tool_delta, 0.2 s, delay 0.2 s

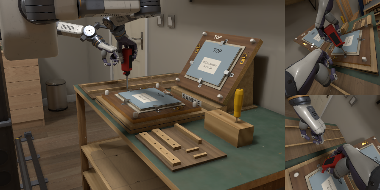R -86 278 1441, 4 100 -4, 47 1 88, 35, tips 14 21 124, 20 72 125, 3 72 125, -13 71 121, -27 68 110. L -157 332 1540, 19 97 -17, -89 24 38, 5, tips 17 -33 106, 18 -61 108, 6 -43 74, -9 -40 65, -22 -39 59. Base. Camera 493, 0 30 95, 100 0 0

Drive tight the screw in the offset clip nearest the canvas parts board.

R493493493500500500485t503547479i500474491m501487496r501491498l500500500 L500500500500500500501t500500499i500501500m500500500r500500500l500500500 B500500500
